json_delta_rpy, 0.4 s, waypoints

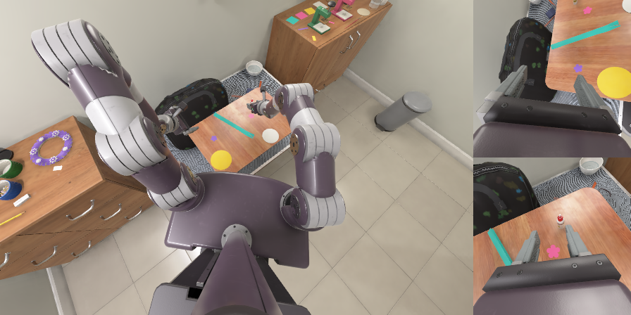R 642 -2 338, 65 39 -66, 50 -86 -1, 52. L 398 286 478, 66 -17 -73, -64 -64 -43, 94. Camera -2 9 1102, 36 5 -93, 14 -99 0

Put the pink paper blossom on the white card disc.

{"right": {"position": {"x": -18.9, "y": 6.0, "z": -33.9}, "rotation": {"roll": -0.6, "pitch": 0.6, "yaw": 0.7}}, "left": {"position": {"x": 0.3, "y": 0.0, "z": -0.2}, "rotation": {"roll": 0.0, "pitch": -0.1, "yaw": 0.0}}}
